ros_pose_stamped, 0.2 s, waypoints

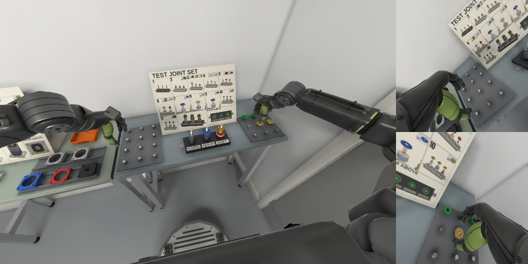R 541 -405 884, -1 0 -100, 98 -20 -1, 46, tips 15 16 125, 24 78 126, 6 77 125, -10 40 66, -21 39 60. L 449 210 969, 1 -1 -100, -100 8 -1, 53, tips 15 -13 124, 24 -81 126, 6 -81 125, -10 -40 66, -21 -39 59. Base. Head -10 48. Camera 99 -14 1330, 66 -12 -75, -17 -98 0
right_pose: {position: {x: 0.5415, y: -0.4048, z: 0.8840}, orientation: {x: -0.774, y: -0.633, z: 0.004, w: 0.001}}
right_gripper: {position: 0.0463}
right_thumb: {thumb_x: 0.0151, thumb_y: 0.0161, thumb_z: 0.1246}
right_index: {index_x: 0.0237, index_y: 0.0775, index_z: 0.1256}
right_middle: {middle_x: 0.0061, middle_y: 0.0772, middle_z: 0.1249}
right_ring: {ring_x: -0.0101, ring_y: 0.0404, ring_z: 0.0658}
right_little: {little_x: -0.0211, little_y: 0.0389, little_z: 0.0598}
left_pose: {position: {x: 0.4486, y: 0.2099, z: 0.9694}, orientation: {x: -0.678, y: 0.735, z: -0.004, w: 0.000}}
left_gripper: {position: 0.0533}
left_thumb: {thumb_x: 0.0152, thumb_y: -0.0126, thumb_z: 0.1242}
left_index: {index_x: 0.0237, index_y: -0.0810, index_z: 0.1256}
left_middle: {middle_x: 0.0062, middle_y: -0.0808, middle_z: 0.1251}
left_ring: {ring_x: -0.0096, ring_y: -0.0400, ring_z: 0.0658}
left_little: {little_x: -0.0214, little_y: -0.0390, little_z: 0.0592}
base: {forward: 0.0000, left: 0.0000, turn_left: 0.000}
head: {pan: -0.174, tilt: 0.839}

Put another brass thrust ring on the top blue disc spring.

right_pose: {position: {x: 0.5473, y: -0.4357, z: 0.8555}, orientation: {x: -0.796, y: -0.606, z: 0.002, w: -0.002}}
right_thumb: {thumb_x: 0.0152, thumb_y: 0.0162, thumb_z: 0.1247}
right_index: {index_x: 0.0237, index_y: 0.0776, index_z: 0.1256}
right_middle: {middle_x: 0.0060, middle_y: 0.0780, middle_z: 0.1250}
right_ring: {ring_x: -0.0102, ring_y: 0.0404, ring_z: 0.0655}
right_little: {little_x: -0.0208, little_y: 0.0390, little_z: 0.0599}
left_pose: {position: {x: 0.4486, y: 0.2100, z: 0.9694}, orientation: {x: -0.678, y: 0.735, z: -0.005, w: 0.000}}
left_gripper: {position: 0.0534}
left_index: {index_x: 0.0237, index_y: -0.0811, index_z: 0.1256}
left_middle: {middle_x: 0.0061, middle_y: -0.0812, middle_z: 0.1251}
left_little: {little_x: -0.0212, little_y: -0.0389, little_z: 0.0591}
base: {forward: -0.0001, left: -0.0001, turn_left: 0.000}
